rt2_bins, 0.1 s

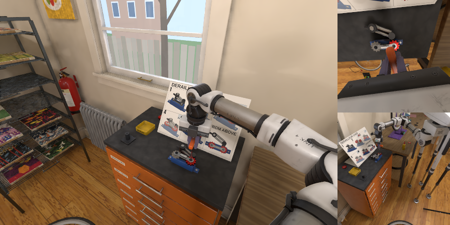R 695 -172 145, 1 0 -100, -51 -86 0, 15. Base. Head -8 33. Camera 258 -12 595, 83 -12 -55, -14 -99 0

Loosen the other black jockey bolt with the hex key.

0 127 128 128 129 128 172 255 128 128 128 128 128
